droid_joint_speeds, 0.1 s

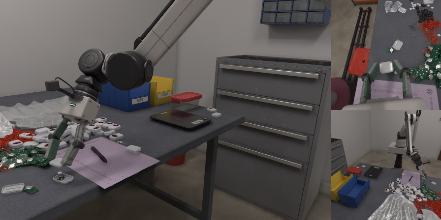R joints -21 53 138 35 85 -83, 684 399 60, -13 57 -81, 98 22 0, 43. Torso joints 278. Camera 123 679 347, 62 -74 -27, -76 -65 3

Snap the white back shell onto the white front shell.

[0.00, 0.11, 0.10, 0.00, 0.06, -0.10, 0.75, 0.000]
